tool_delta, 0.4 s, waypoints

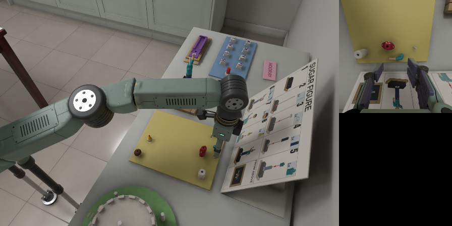R 153 687 397, 1 100 -1, 41 0 91, 60. Base. Camera 758, -1 79 61, 100 2 0

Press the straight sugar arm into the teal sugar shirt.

R499500504499502499500 B500500500
